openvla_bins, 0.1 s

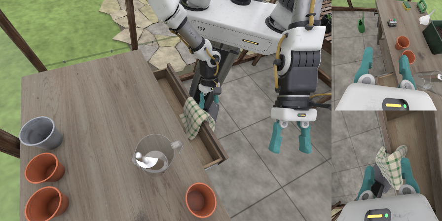R 188 -35 701, 14 83 55, -91 32 -25, 60. L 289 85 376, -2 100 7, -100 -2 -5, 59. Camera 1511, 5 -52 -85

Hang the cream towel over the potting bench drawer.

125 128 124 128 128 128 212 128 128 128 128 128 128 209
